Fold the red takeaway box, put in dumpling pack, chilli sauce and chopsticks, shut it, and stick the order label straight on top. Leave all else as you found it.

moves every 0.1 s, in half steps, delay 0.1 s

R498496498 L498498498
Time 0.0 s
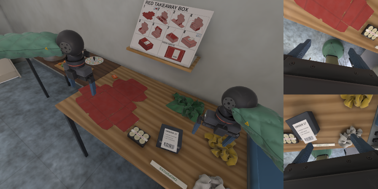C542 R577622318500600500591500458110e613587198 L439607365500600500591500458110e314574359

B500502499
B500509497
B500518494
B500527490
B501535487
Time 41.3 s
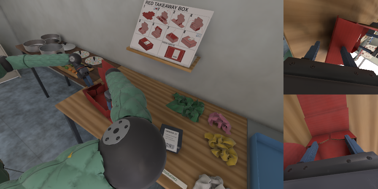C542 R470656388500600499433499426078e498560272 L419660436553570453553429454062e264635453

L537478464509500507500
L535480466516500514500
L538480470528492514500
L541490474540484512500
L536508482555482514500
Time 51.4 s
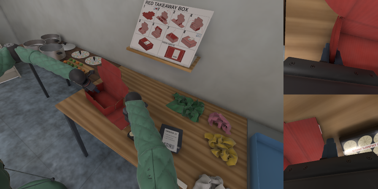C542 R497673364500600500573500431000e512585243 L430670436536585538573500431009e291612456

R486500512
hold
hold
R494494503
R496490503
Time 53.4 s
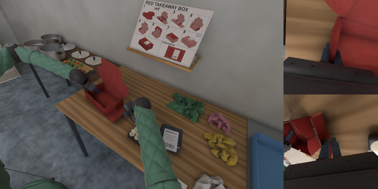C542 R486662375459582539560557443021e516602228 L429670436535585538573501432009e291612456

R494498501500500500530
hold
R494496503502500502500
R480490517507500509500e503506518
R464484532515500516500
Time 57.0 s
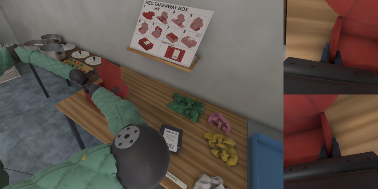C542 R470668397536585539573500432009e502568274 L429670436535585538573500432009e292612456

R500534500500502500518 L503510495502502498518
hold
hold
R505526503505502493500
R507524503505502491500 L500508500506498497500
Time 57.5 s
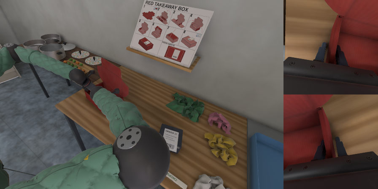C542 R469670397534587537573501432028e502570275 L429670436536586537573500431027e291613456

R512520500499502478500 L497508507516498502500
R516516498495502468500e487502546 L494510511527500508500
R512518498498502474500e499524536 L495516507523500505500
Re509536523 L496520503512500500500
R504512501 L498512500
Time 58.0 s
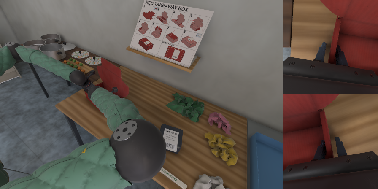C542 R471670397543584534573490433028e501569278 L429669437531583546572511432027e294610456

R504500501 L498502500
R504500501 L500500500
hold
R502502500
L498504498
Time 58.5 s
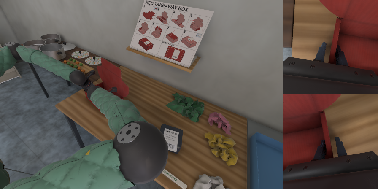C542 R471669397545582534573489432028e501570277 L428669438531582547572512432027e294610456

R500498498502502498503 L497498496501500496503
R487464494504502514500 L494462485487500494500e490490498
R474422486504504528509 L488420473473500494507e473478498
R467396469496506527500 L475392471474504502500e471466496
R464398451489510522511 L465394485482512513506e477460493
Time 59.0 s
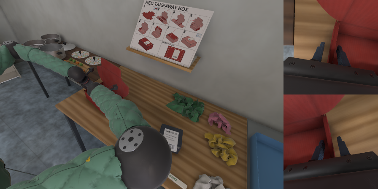C542 R468658395535587535572499431037e502565268 L427658434533587536572501431036e288605455

R466428424487526518500 L462428528487532518500
R473460403487544518512e498480458 L462462572489552518505
R499484401491556518500e505492451 L464486598491562518500
R527500409492562517512e512508446 L467496602494562515504
R561506420495564521500e519526437 L472500599496564515500
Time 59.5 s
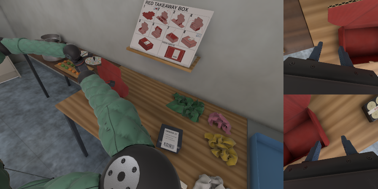C542 R462645376528594517549502413060e501560256 L417645446529594516544502410047e277603454

R587504430499564520512e522536430 L484500595496564515505
R600504437501562520500e522540430 L516502580500564514500
R600504440501562520512e518540435 L547504570504564516505
R599506443501562518500e515540441 L573504558506564515500
R599504445501562518512e512540446 L591506551508564515505
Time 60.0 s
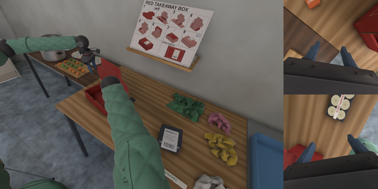C542 R485646358515599503490504401096e506568235 L418646471519598498484501401061e283606455

R597502445501562518500e509536450 L596506546510562513500
R589500448501558518500e511546454 L598506548510562513504
R552500468501534510500e511538480 L597504550510562513500
R517500489 L590504545510560513500
L555502528507538509500
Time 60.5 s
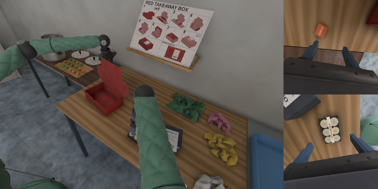C542 R509648345499600500442499419108e508579219 L446648487503600497427500432070e327604450

L518500509
hold
R494494499500500500500 L496494499502500498500
R498498498
R500506500
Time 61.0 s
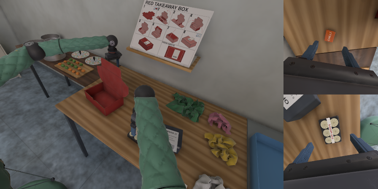C542 R508647345500600500442500418108e508579219 L451648490500600499420500440070e331604449

R496538501500502500500
R494570499
R493588497500502500500e519546521
R496584499e521556519 L498498498
R496562499
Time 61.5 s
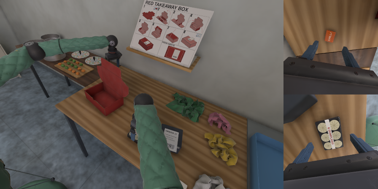C542 R508661345499600500441499419108e511585220 L451648490500600499420500440070e331604449

R496536499
R496514501
R498502500
hold
R498496498500500500496
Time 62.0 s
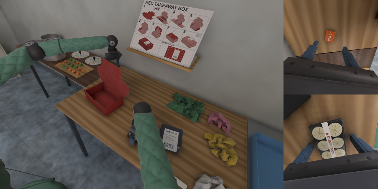C542 R508671345500600500441500419108e513590221 L451649490500600500420500440070e331604449

hold
R498498500500500498496
hold
R498496500500500500496
hold
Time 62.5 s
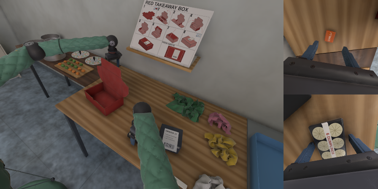C542 R508671345500600500441500419100e513590221 L451649490500600500420500440070e331604449

R498496498500500500496
hold
R496496501500500500496
hold
R498498500500500500496
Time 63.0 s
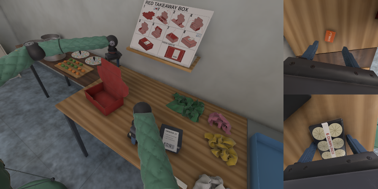C542 R508671345500600500441500419088e513590221 L451649490500600500420500440070e331604449

hold
R498496498500500500496
hold
R498496498500500498496
hold
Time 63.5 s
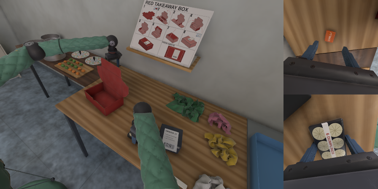C542 R508671345499600500441499419080e513591221 L451649490500600500420500440070e331604449

R498496500500500500496
hold
hold
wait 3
R496496499
R494494499
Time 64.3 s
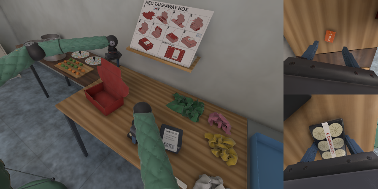C542 R508671345500600500441499419077e513591221 L451649490500600500420500440070e331604449

R496494501
hold
hold
R498448498
R494402501e493470505
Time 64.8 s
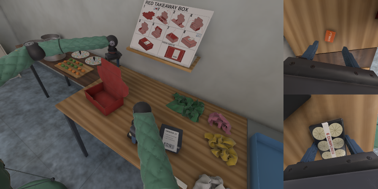C542 R508670345500600499441499419077e512590220 L451649490500600500420500440070e331604449

R479388507500492500500e490458514
R458404514500482500500
R431440528500468500500
R407472542500454500500e502478566
R407492554498450500500e503478585
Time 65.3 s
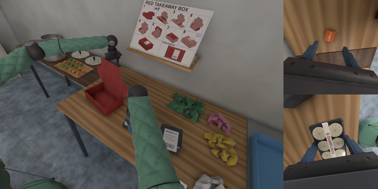C542 R497647350500600500457500410077e510580226 L451648490500600500420500440070e331604449

R411496566500448500500e502484597
R421498579500448500500e500488607
R430498589500448500500e495490618
R437498592500450500500e493496618
R437498592502450502500e490500619
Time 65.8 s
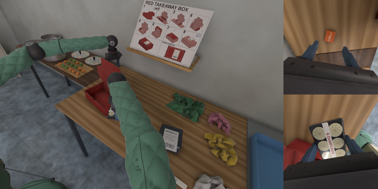C542 R477647368500600499501499400077e509576247 L451649490500600499420500440070e331604449

R437498592502450502500e485504617
R437498592502450500500e481512618
R437498592502452500500e477514617
R437498594500450500500e471516618
R439498590500450500500e468518612
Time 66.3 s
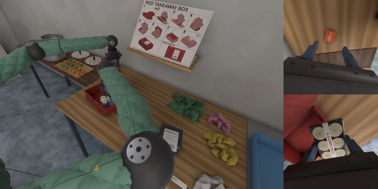C542 R458648397500600499551500414077e502575283 L451649490500600499420500440070e331604449

R442498584502454500500e467522604
R465496550502472500500e480518566
R490496514
hold
hold
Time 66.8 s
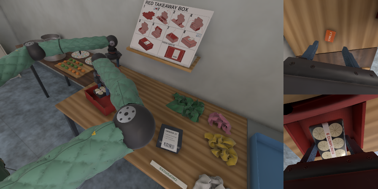C542 R448648411500600499573499431077e497576295 L451649490500600499420500440070e331604449

hold
hold
R500498498
R502498498
R501498496
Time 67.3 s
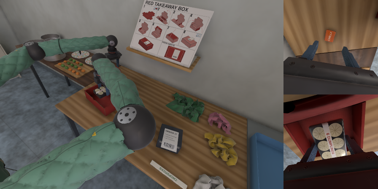C542 R448648411500600500572500431077e497576296 L451649490500600499420500440070e330604449

hold
hold
hold
R500534498
R500570498
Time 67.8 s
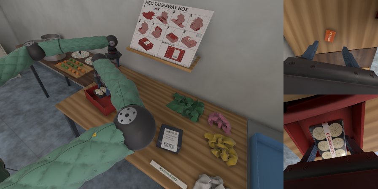C542 R448649411500600500572500431077e498577295 L451649490500600499420500440070e331604449

R502588498e508550523
R502580498e505544521
R500558498
R497532496502500500510
R497512496
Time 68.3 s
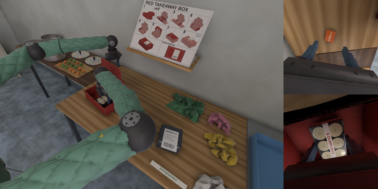C542 R448669411500600500572500431077e500586298 L451649490500600499420500440070e331604449

hold
R500498498
hold
hold
hold
hold
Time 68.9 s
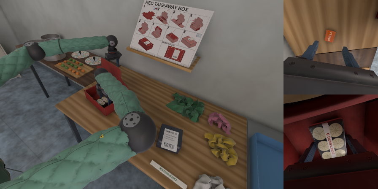C542 R448670411500600500572500431087e500587298 L451649490500600499420500440070e331604449

hold
hold
R499496496
hold
R500496498
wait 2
R500448498
R505402493500502500497e493466491
R522400470500508500500e501462467
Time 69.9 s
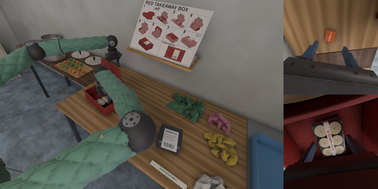C542 R448663411500600500572500431087e500585298 L451649490500600499420500440070e331604449

R540420445500518500496
R560454426500526500500
R572484416498530500497e530504417
R574498412498530500500e529510413
R571496410500532500497e527512409
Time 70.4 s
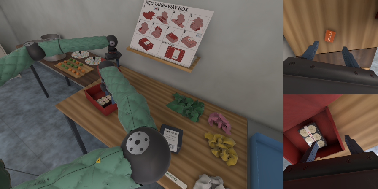C542 R463650394500600500557500418079e504577278 L451649490500600499420500440070e331604449

R573496408500532500500e525516407
R573494410500532500497e521518410
R570498413498530500500e517520412
R572496412498530500497e512520415
R572496412500532498500e509524414
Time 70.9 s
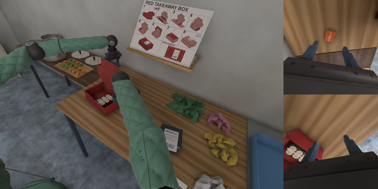C542 R486649367500600500526500404070e511581243 L451649490500600499420500440070e331604449

R570496413500532498497e506526418
R572496412498532500500e502524417
R570496413498530500497e499526423
R568496415500530500500e497528424
R570494413500532498497e495532424
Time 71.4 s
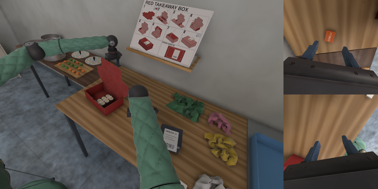C542 R504649346500600500500500400064e511586222 L451649490500600500420500440070e331604449

R570496413498532498500e492530432
R568496415498530500497e491530437
R570494415500532500500e489532437
R572496412500532498497e487532439
R571496410498532498500e486532446
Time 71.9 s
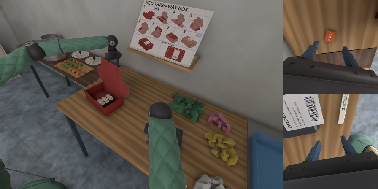C542 R524649322499600500469500405055e508595198 L451649490500600500420500440070e331604449

R572494412500532500497e484530448
R568496415500530500500
R563494420498528498500
R539496450498518498500
R512496484
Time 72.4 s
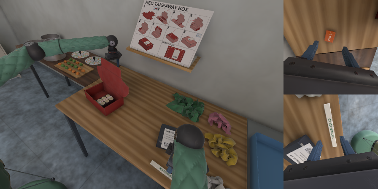C542 R544649299499600500444500417052e502606179 L451648490500600500420500440070e331604449

hold
hold
hold
hold
R496496501
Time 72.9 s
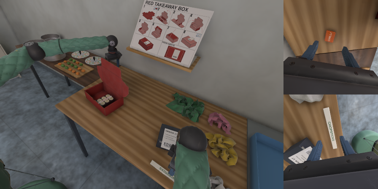C542 R544649299500600500443500418052e502606179 L451649490500600499420500440070e331604449

R494496503
hold
hold
hold
L500536500500502500500
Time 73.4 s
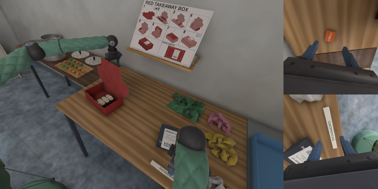C542 R544649299500600500444500417052e502605180 L451649490500600499420500440070e331604449

L500574502e518542499
L498594502500502500500e518548501
L498582500e514544500
L498562498
L498536498
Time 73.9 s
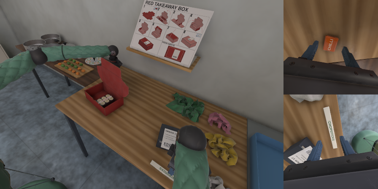C542 R544649299500600499444500417052e502606180 L452670490500600500419500441070e331614451

L498516498
hold
hold
L498496500500500500496
hold
hold
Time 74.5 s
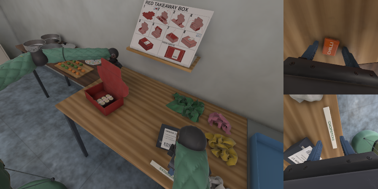C542 R544649299500600500444500417052e502605180 L452672490500600500419500441066e331615451

L498496498500500500496
hold
L498498498500500500496
L496498501
L496498501500500500496
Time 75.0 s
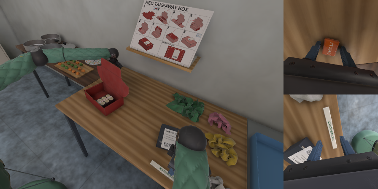C542 R544649299500600500444500417052e502605180 L452672490500600500419500441058e331615451

hold
L498496498500500498496
hold
L498496500500500500496
hold
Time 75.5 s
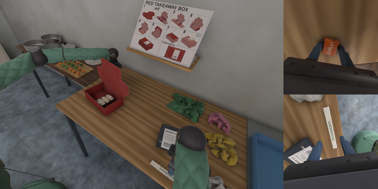C542 R544649299500600500444500417052e502605180 L452672490500600499419500441046e331615451

L498498498500500500496
hold
L496496501500500500496
hold
L498498498500500500496
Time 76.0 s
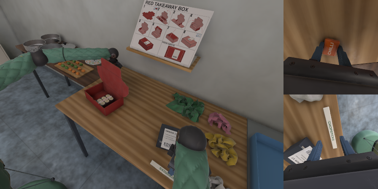C542 R544649299500600500444500417052e502605180 L452672490500600499419500441040e331615451

L498498498
hold
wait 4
L494496501
hold
hold
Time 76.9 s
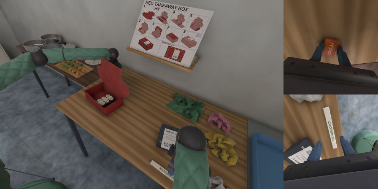C542 R544649299500600500444500417052e502605180 L452672490500600499419500441039e330615451

hold
L498448498
L494400499e513460490
L475386494e495448495
L451404485500498500500
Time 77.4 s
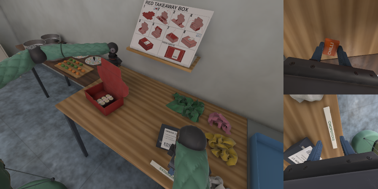C542 R544649299500600500444500417052e502605180 L450656490500600500419500441039e328607451

L422442479500496500500
L399478471498494500500
L391496460498494500500e397504517
L395498449498494500500
L403496432498494500500
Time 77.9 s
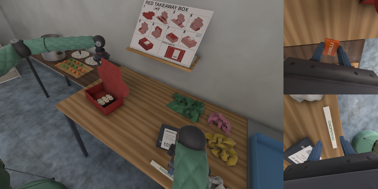C542 R544648299500600500444500417052e502605180 L427648482501600501421501438039e306604454

L409498421498494500500e418510504
L417500415498494500500e429506501
L424500412498494502500e435504498
L455500404498494502500e469502499
L495500398498492500500e510498500
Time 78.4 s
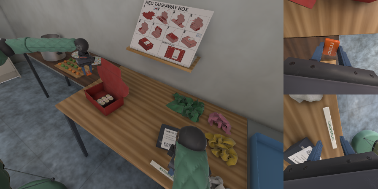C542 R544649299500600500444500417052e502606180 L406648459501600501425501434039e281605455

L538500401498494500500e551494502
L565502409498494500500e587496503
L576502414498494500500e597494500
L576500414498494500500e601496497
L576498414500494498500e602496493
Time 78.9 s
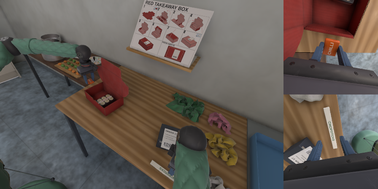C542 R544649299500600499444499417052e502605180 L422649431499600500430499429039e298602455

L571498423500496498500e594494490
L543500451
L512498484500498500500
hold
hold
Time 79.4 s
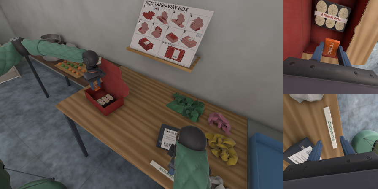C542 R544649299500600500444500417052e502605180 L433649421500600500432500427039e310600453

L498534498
L500572498
L498586500e511542504
L496578503e510536502
L496558501
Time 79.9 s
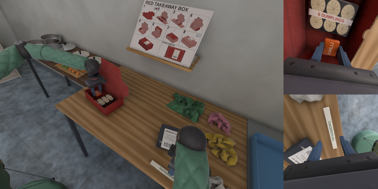C542 R544649299500600499444499417052e502605180 L433664421500600500432500427039e311606454

L498532498500500498510
L498514498
hold
hold
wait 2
L496448501
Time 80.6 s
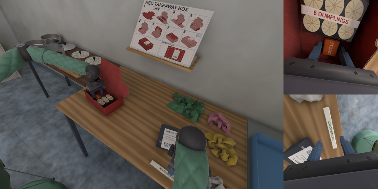C542 R544649299500600500444500417052e502606180 L433671421500600500432500427049e311611455

L494398503e503460495
L487380508e495452495
L474388518498500498496e483454494
L457398535495500497500
L442404547495500497493
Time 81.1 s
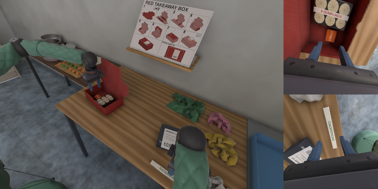C542 R544649299500600500444500417052e502605180 L429646424501600499432500427049e303599454

L437414550495500497500
L437416550495500495497e441484499
L442418555495500495500e443482496
L449424564495500497497
L474444583495500497500
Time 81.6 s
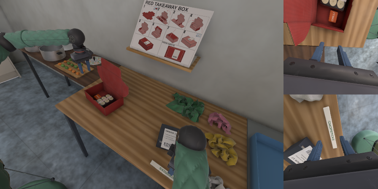C542 R544649299500600500444500417052e502605180 L414625436506600495432500427039e288595453

L505470598495500495497
L523488610495500495500e531508503
L530496603497500494500e539506502
L519498560
L503498518
